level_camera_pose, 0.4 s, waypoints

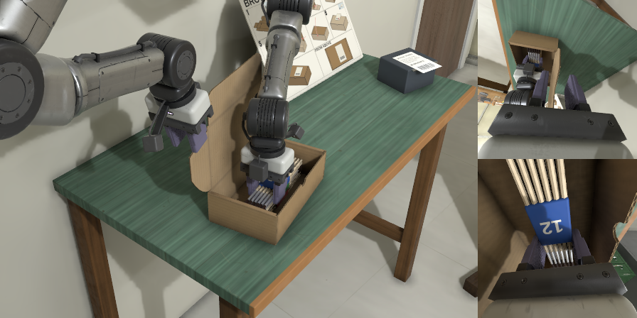R 53 722 914, 1 100 0, 88 -1 -48, 46. L -90 534 825, 14 96 24, -87 0 49, 30. Base. Camera 770, 0 58 82, 100 1 0
R513680478501600500588499452046 L478634456514596524413500549030 B500500500

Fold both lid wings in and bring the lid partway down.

R513681478501600500587499451060 L477634456 B500500499
